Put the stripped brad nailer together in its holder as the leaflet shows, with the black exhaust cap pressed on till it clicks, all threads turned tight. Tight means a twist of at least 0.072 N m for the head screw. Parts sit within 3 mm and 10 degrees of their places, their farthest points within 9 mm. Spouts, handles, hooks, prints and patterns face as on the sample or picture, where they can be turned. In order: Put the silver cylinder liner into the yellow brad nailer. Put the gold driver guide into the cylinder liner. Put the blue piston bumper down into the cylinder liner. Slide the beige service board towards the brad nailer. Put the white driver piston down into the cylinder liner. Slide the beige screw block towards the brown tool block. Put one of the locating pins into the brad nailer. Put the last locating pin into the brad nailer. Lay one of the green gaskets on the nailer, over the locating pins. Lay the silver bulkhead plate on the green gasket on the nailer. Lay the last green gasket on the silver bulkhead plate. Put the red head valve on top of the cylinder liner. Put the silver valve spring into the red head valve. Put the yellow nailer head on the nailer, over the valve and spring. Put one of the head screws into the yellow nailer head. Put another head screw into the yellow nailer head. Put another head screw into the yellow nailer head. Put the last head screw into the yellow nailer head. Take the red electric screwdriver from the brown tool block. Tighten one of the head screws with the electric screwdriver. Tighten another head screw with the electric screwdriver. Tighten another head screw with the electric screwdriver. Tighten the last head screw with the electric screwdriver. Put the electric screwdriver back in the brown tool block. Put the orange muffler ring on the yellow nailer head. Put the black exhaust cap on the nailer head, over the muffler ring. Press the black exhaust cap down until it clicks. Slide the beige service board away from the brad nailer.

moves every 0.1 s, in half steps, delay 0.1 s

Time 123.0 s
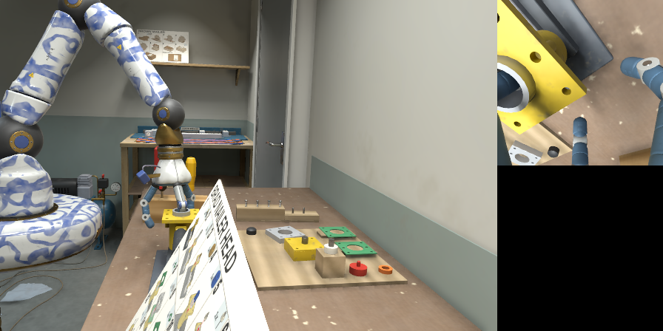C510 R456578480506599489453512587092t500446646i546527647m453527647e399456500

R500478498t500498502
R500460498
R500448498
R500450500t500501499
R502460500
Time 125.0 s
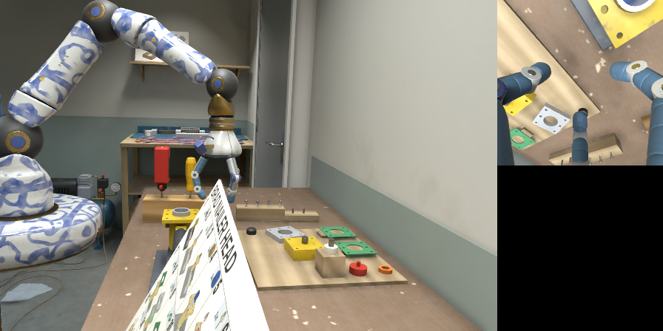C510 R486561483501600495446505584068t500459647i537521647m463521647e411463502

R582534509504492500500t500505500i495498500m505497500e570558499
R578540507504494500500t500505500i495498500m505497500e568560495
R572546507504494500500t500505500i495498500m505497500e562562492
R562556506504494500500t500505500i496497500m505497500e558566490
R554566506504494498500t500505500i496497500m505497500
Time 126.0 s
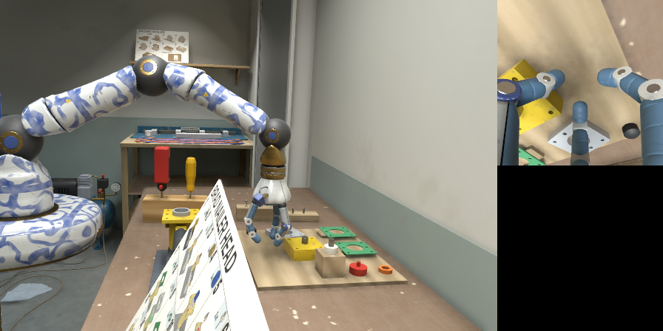C510 R514589486499600500438499579038t500474647i524514647m478513647e440494499

R500508498500500500500t500505500i496497500m505497500
Rt500505500i496497500m504497500
Rt500505500i495498500m504497500
R498500500t500505500i495498500m505497500
Rt500505500i495498500m505497500
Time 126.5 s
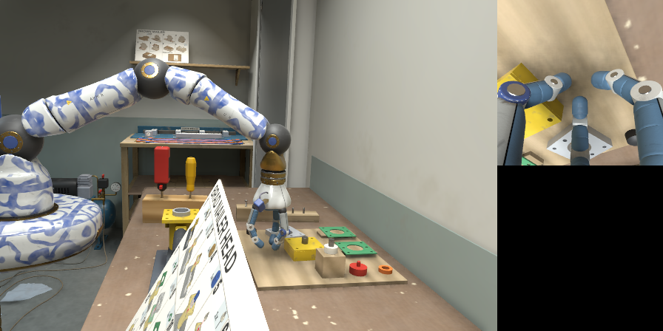C510 R514591486499600500438499579021t500482647i518510647m485508647e441495499

Rt500505500i495497500m505498500
Rt500505500i495497500m505497500
Rt500505500i495497500m505497500
Rt500505500i495497500m505497500
R500502500t500505500i495497500m505497500
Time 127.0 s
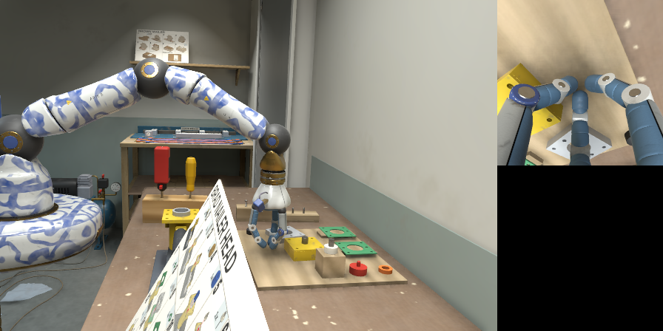C510 R514591486499600500438499579007t500489647i512507647m491505647e441495499

R500512500t500505500i495497500m505497500
R500520500t500505499i495497499
R500522500t500502499i498498499m504498498
R500520500t500506497i494496496m507495495
R498518500
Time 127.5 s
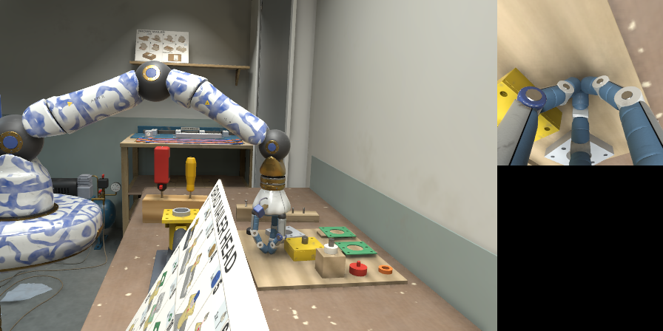C510 R514594486499600500438499579000t500492647i508504647m494504648e442497499

R496522498t500507497i492496496m508495496
R490522498t500519489i478487484m523486483
R482522497t500529479i466481469m535479467e498500510
R472522495t500533474i463479461m539478459
R464520493t500532475i465480463
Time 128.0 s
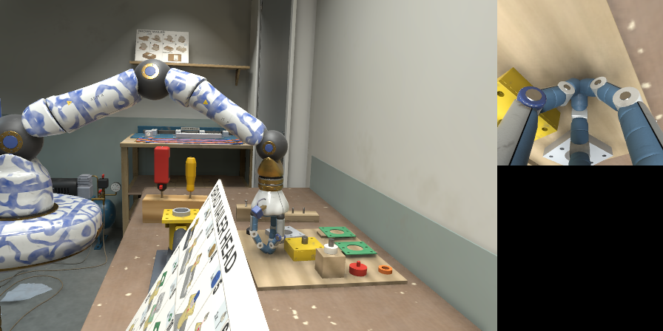C510 R513595486501600500438500579000t500494646i505503646m494502646e442496499

R458520490m539479460
R458520492
R458520492
R458520494
R458518494
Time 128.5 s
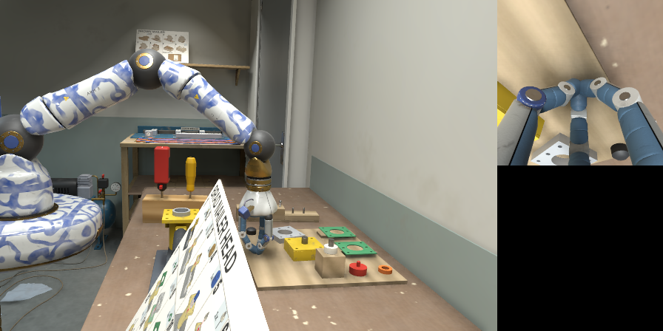C510 R506595484501600500438501579000t500494646i504503645m494501646e438490500

R458518494
R458518494
R458518494
R462518495
R470518497
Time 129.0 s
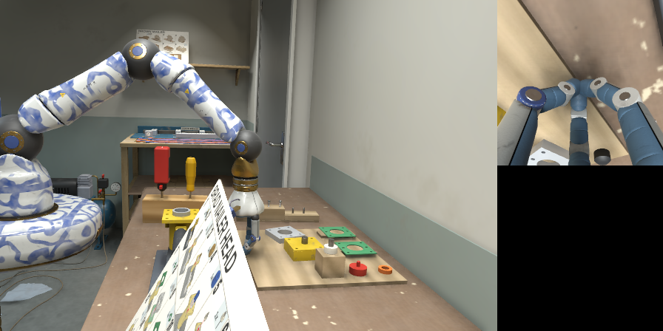C510 R497595483501600500438501579000t500494646i504503645m494502646e434484500

R480518497
hold
hold
hold
R498494500e498500508
R500484500
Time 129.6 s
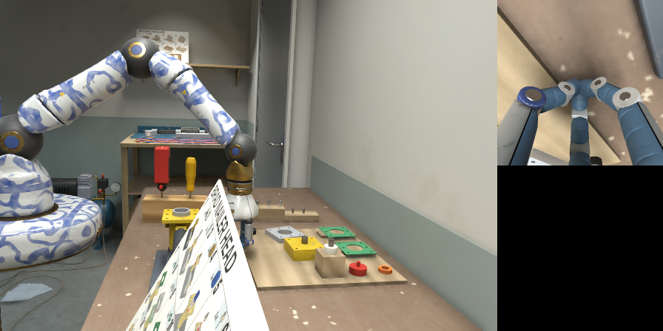C510 R495597483499600500438499579000t500494646i504503645m495502646e434484500

R500472502
R502466500t500527480i470482471m534482468
R500466498t500521486i477485479m527485477
R500472500t500515491i484489487m520490485
R500484500t500508495i492493493m513494492
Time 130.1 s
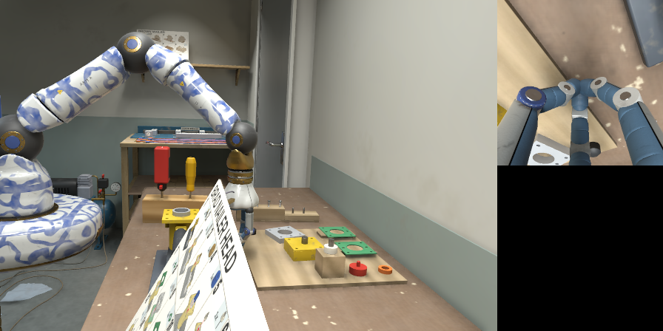C510 R495589483499600500438499579000t500494646i505503646m495503647e431480501

Rt500501498i499498498m504499497
Ri499498498m504499498
R500500500
R502498500t500502499i499498499m504499498
R506488498500508500500t500492501i507503501m495505501
R514478495500520500500t500473502i523512502m477515502
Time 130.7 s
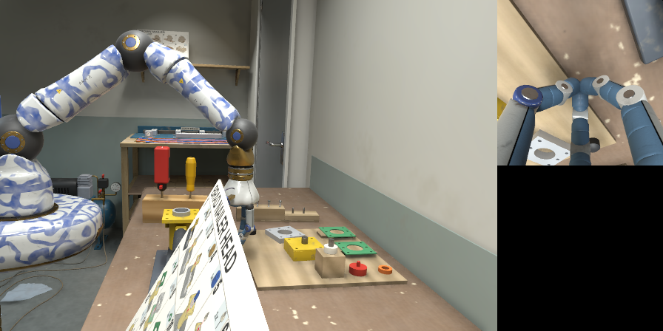C510 R495588483499600500438499579000t500492646i507504646m494504647e431480501

R522474489500540498500t500462500i533519501m466521501
R527478487500558496500t500468499i529517500m469518499
R529484487500568496500t500483498i517511499m481510498e507516514
R527486487500572496500m492504498e509520516
R524488489502570496500t500499500e510518512
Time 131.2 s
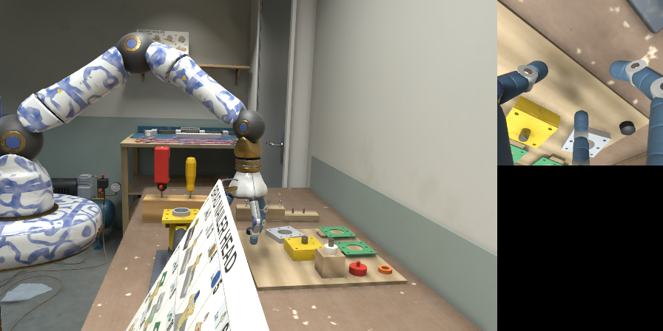C510 R500583480501600500473500596076t500453646i540522647m462524647e432482502

R524488489502570496500m500499500e510516510
R524488489502570496500t500501500i499500500e510518508
R524490489502570496500t500501500e510518508
R520492491502570496500e510518508
R522490491504570496500t500501500m501499500e508516506
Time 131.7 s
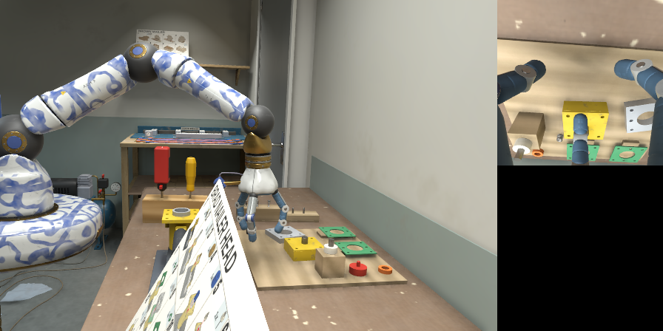C510 R507580477504600500536499593079t500453646i541523647m459524647e434486505

R520492491504570496500e508518506
R522492489504570494500e508518504
R520492491504570494500e508516504
R520490491506572494500e508516504
R520492491506570496500
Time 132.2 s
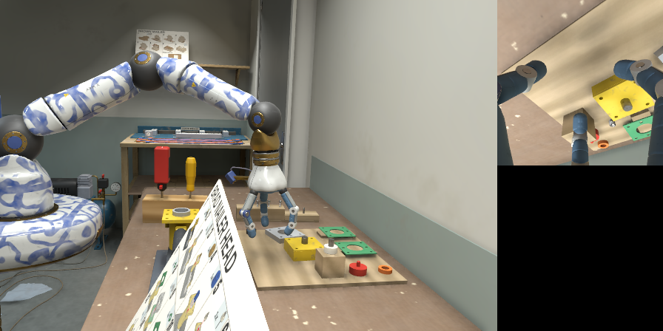C510 R513578475507600499584494554077t500454646i541523647m460523647e436491506

R518494491506570496500
R520494491506570496500
R518492491506570494500
R520492491508570494500
R520494491508570494500e510520500
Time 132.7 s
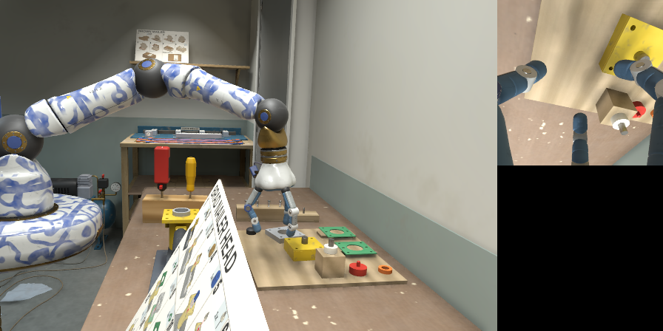C510 R518576472511599499599489487077t500454646i541523647m460523647e439496506

R520492491508570494500e512522500
R518494493508570494500
R518492491510570494500
R518494491510570496500
R520494489510570496500
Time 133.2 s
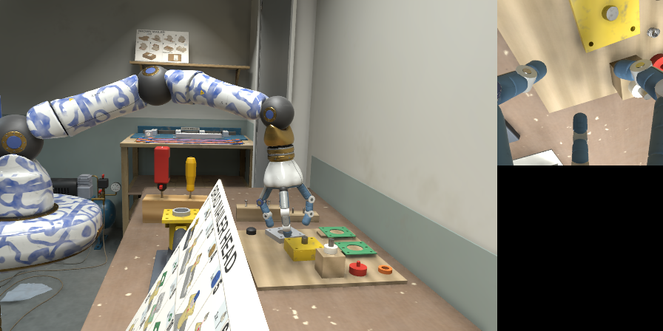C510 R523574470514599499575489435077t500454646i541523647m460523647e441500505

R520494491510570494500
R520494491510570494500e508518494
R520494491510570494500e510520492
R522494491512570494500e511518486
R520496489512570494500e509516486
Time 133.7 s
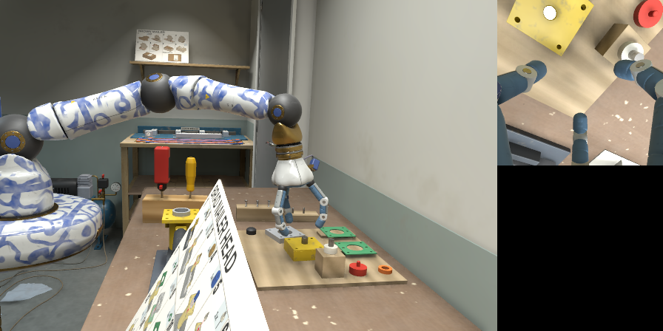C510 R528572468516599498522494403077t500454646i541523647m460523647e444504502

R520496489512568494500e509514484
R522498489512568494500e509518482
R524498491514568493500
R524500489514570493500
R524500489514570495500
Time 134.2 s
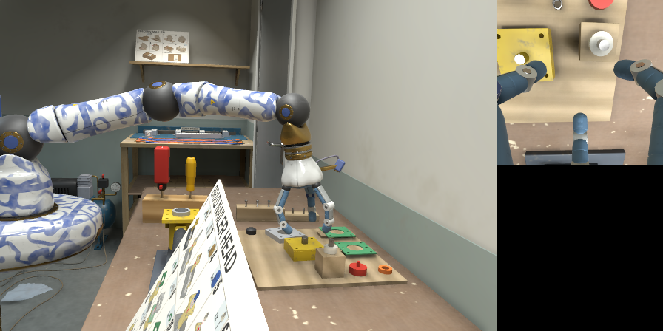C510 R535572464520598498455507411077t500454646i541523647m460523647e447510496

R525502487516570495500
R527506487516568495500
R529510487516568493500
R524518489516568495500
R520526491516566495500
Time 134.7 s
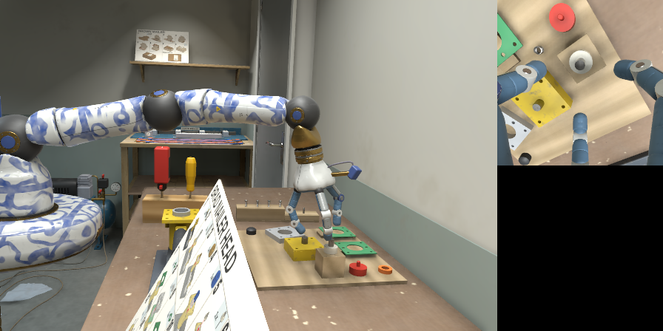C510 R541573462523597498416518449077t500454646i541523647m460523647e450514489

R514532495512546494500
R508534498506526496500
R502522500502510498500
hold
R500500500500500500500
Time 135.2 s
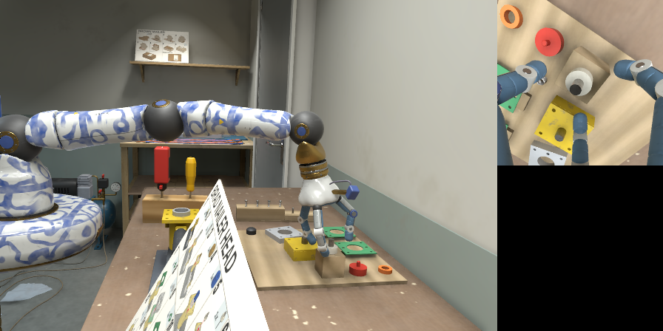C510 R544580460525597498404524484077t500454646i541523647m460523647e451519485

hold
hold
R502510498
R502524496500502500500
R502536496
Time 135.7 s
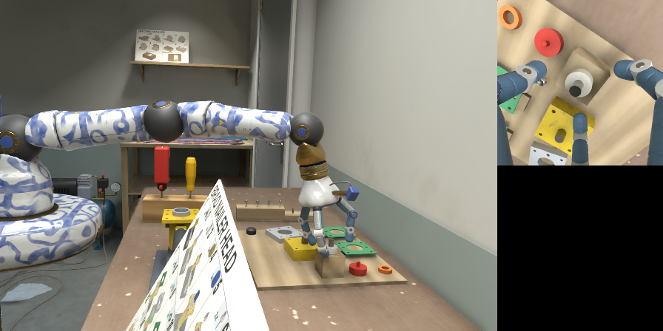C510 R545581460525597498404524484077t500454646i541523647m460523647e451520485

R500540498
R500534498
R500524500
R500512500
hold
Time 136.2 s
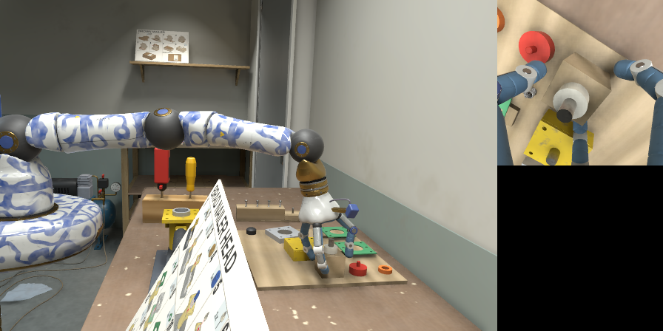C510 R545589459525597497404524485077t500454646i541523647m460523647e451524485

hold
Rt500503500i498499500m503498500
Rt500508500i493496500m507496500
Rt500512500i490494500m510494500
Rt500512500i490494500m511494500
Rt500512500i489494500m511494500
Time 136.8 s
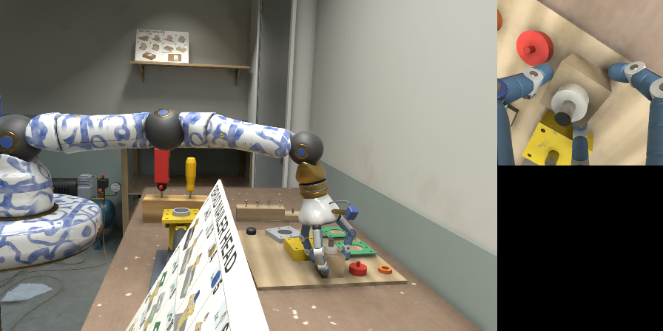C510 R545590460525597497404524485061t500463646i534519647m467519647e451524485

Rt500501500i495497500m502499499
Rt500512496i484491494m517490493
Rt500525489i469483483m533482482
R498500500t500534483i460478474m542477473
R492498498i460481475m541481475e499500516
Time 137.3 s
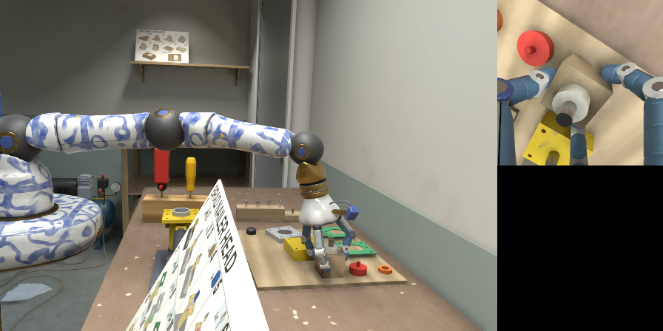C510 R545590460525597497404524485049t500468646i530513646m470513645e452524485

R486498497t500529485i460484476m541485476
R480496497t500522489i460486477m542488477
R476496497i460486476m543489476
R470496495i460486476
R470496495
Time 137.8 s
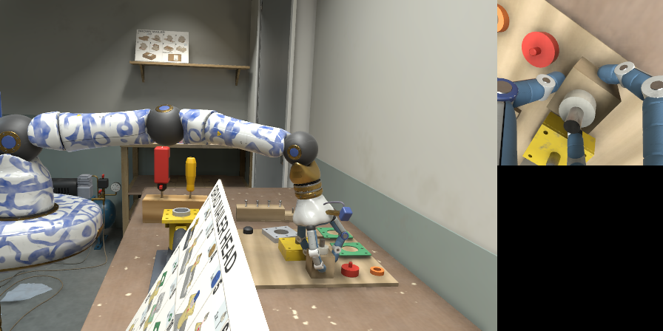C510 R541590459524597498404524485043t500475643i529512645m470509645e451522491

R470496495t500520490i460485476m543491477
R470496497
R470496497i460484475m544492476
R470496497
R470494497t500519491i459482474m545494476
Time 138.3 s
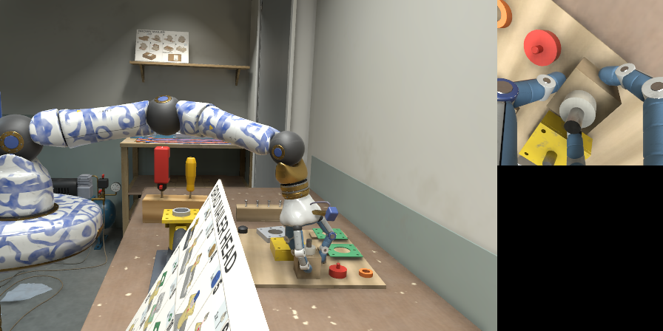C510 R533590458524597498404524486043t500476643i528514645m469509645e448516500

R470494495
R472496497t500518491i460482474m546495475
R476496497t500517492i461481475m547495475
hold
R494496498t500516492m548497474
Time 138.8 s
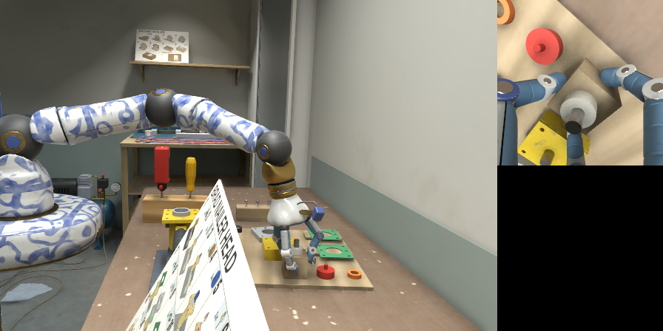C510 R527590457524597497404524486043t500476643i527515645m469509645e446513504

hold
hold
Rt500512495i469485484m541496481
Rt500504499i488494497m513497497
Rt500499500i500500501m500500501
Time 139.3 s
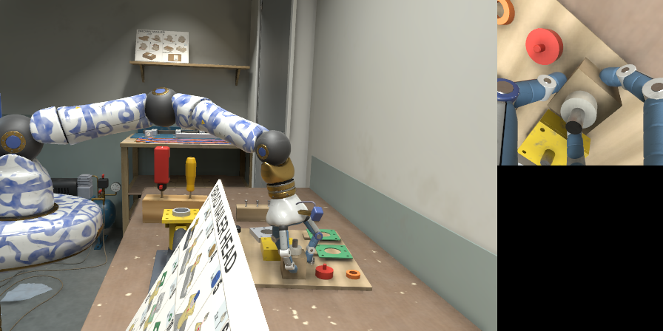C510 R527590457524597497404524486043t500476643i527515645m469509645e446512504

R500496500t500499500i501500500m499501500
Rt500499499i501501499m500501499
Rt500498499i501501499m500502499
Rt500492501i504503500m497505500
Rt500484503i511507501m491510501
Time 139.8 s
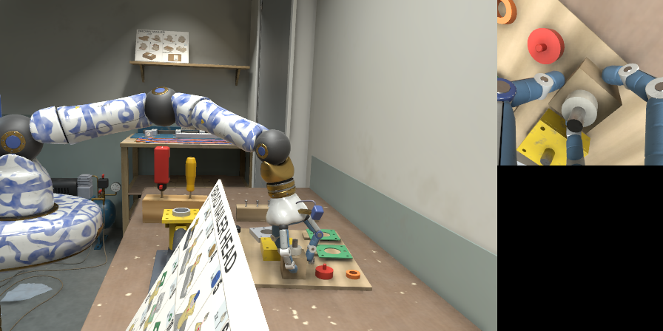C510 R527590457525597498404524485051t500472644i531517645m465511645e446512504

Rt500484503i511507501m491514501
Rt500488502i507504501m496509501
hold
Rm502501500
R500498500t500499500
R500486500e498500504
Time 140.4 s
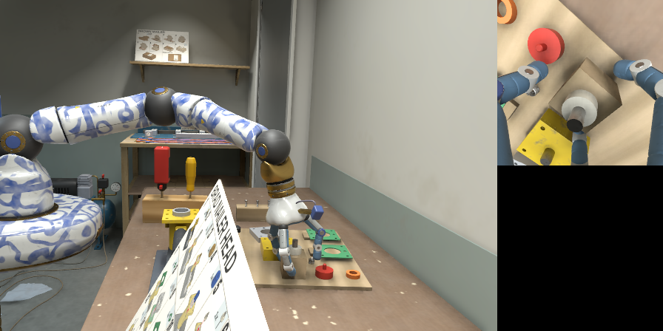C510 R527590457525597498404524485076t500455647i540523647m459523647e446512504

R500470500
R500458500
R500454500
R500456498498500500500
R500462500
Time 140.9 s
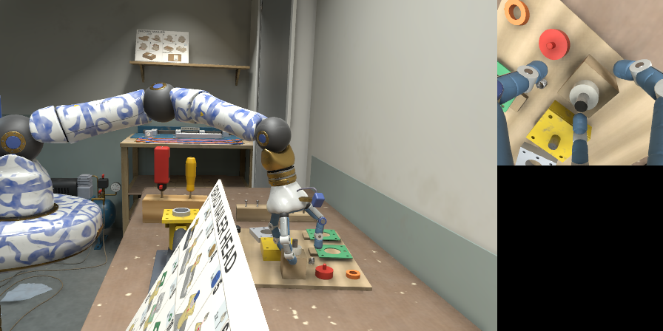C510 R527581457525597497404524485076t500454647i540523647m460523647e445508504

R500478500
hold
hold
hold
R500488500500496502500t500506500i495498500m505497500
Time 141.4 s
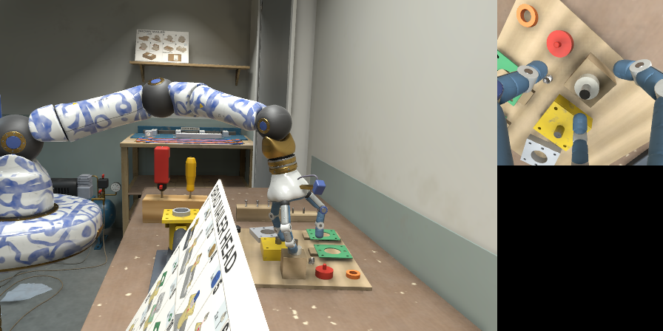C510 R527577457525597497404524485076t500454647i540523647m460523647e444507504

R500476500500492508500t500511500i490495500m510495500
R500470500499480518500t500512500i489494500m510494500
R502474500499468526500t500512500i489494500m510494500
R502478500499460530500t500513500i489494500m510494500
R498482500501462528500t500513500i489494500m510494500
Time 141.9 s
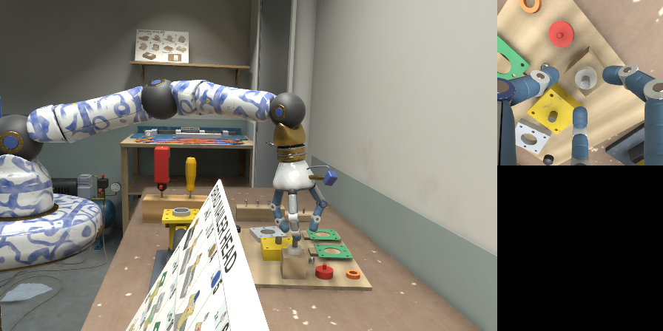C510 R527571457512599499406511468049t500469647i529517647m471517647e447507497

R492496500501474520500t500506500i490494500m510494500
R490510500502486510500t500505500i495497500m505497500
Ri496498500m504498500
R498504502t500506498i495497498m505497498
Rt500501500i499499500m502499500
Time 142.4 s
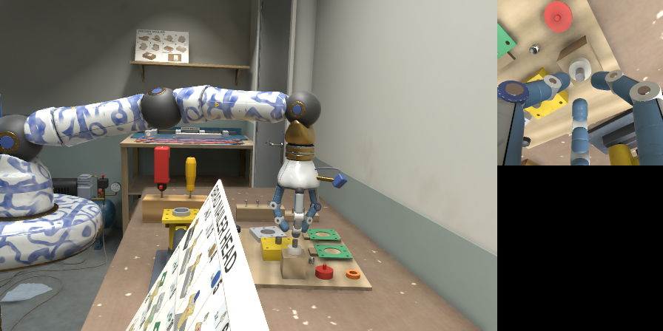C510 R525571457499600500412500453026t500480647i518511647m481511647e449512485

hold
R500502500
R500512498t500499500
R502524498
R502528498
R500526500
